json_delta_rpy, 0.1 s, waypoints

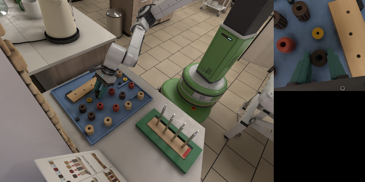R 891 17 754, 48 14 -87, 28 -96 0, 33. Base. Camera 1004 497 1366, -38 -52 -77, -88 47 11

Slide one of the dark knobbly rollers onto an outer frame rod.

{"arm": {"position": {"x": -4.1, "y": 13.5, "z": 70.0}, "rotation": {"roll": 0.1, "pitch": -0.5, "yaw": -0.1}, "grip": 0.24}, "base": {"forward": 0.1, "left": 0.1, "turn_left": 0.0}}
